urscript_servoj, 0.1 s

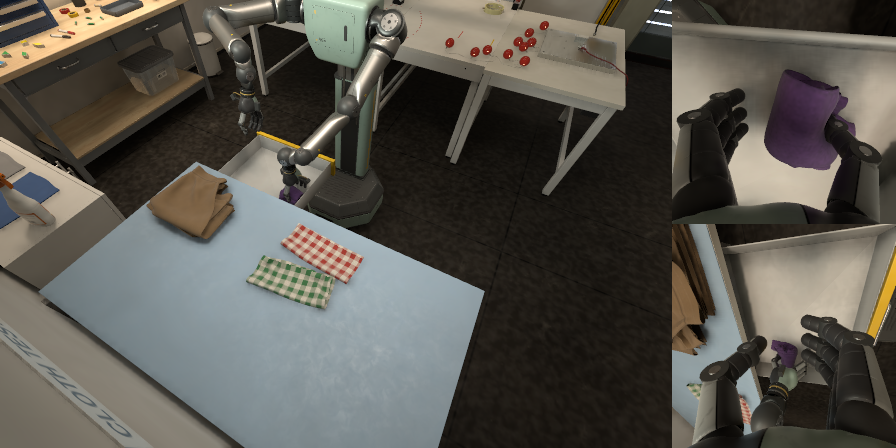R joints 91 40 -94 106 -82 -12 -25, 553 -186 953, 21 0 -98, -98 -1 -21, 40, tips 0 -29 145, 23 28 146, 0 28 147, -23 28 147. L joints 45 -6 -20 33 -59 -76 -105, 587 46 707, -11 -1 -99, 99 0 -11, 87, tips 0 53 146, 23 -52 148, 0 -52 148, -23 -52 148. Torso joints 761. Base. Camera 1394 723 1824, -52 -29 -80, -49 87 0
servoj([1.5838, 0.6938, -1.6375, 1.8549, -1.4296, -0.2075, -0.4321]) # right
rq_move(175) # right
set_thumb([0.000, -0.029, 0.145]) # right
set_index([0.023, 0.028, 0.146]) # right
set_middle([0.000, 0.028, 0.147]) # right
set_ring([-0.023, 0.028, 0.147]) # right
servoj([0.7861, -0.1020, -0.3428, 0.5673, -1.0367, -1.3244, -1.8252]) # left
rq_move(79) # left
set_thumb([0.000, 0.053, 0.146]) # left
set_index([0.023, -0.052, 0.148]) # left
set_middle([0.000, -0.052, 0.148]) # left
set_ring([-0.023, -0.052, 0.148]) # left
set_torso([0.761])
set_base([0.000, 0.000, 0.0000])

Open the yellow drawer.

set_index([0.023, 0.027, 0.146]) # right
set_middle([0.000, 0.027, 0.147]) # right
set_ring([-0.023, 0.027, 0.146]) # right
servoj([0.7557, -0.0839, -0.3680, 0.6364, -1.0438, -1.3125, -1.8010]) # left
rq_move(24) # left
set_thumb([0.000, 0.073, 0.142]) # left
set_index([0.023, -0.060, 0.146]) # left
set_middle([0.000, -0.060, 0.146]) # left
set_ring([-0.023, -0.060, 0.146]) # left
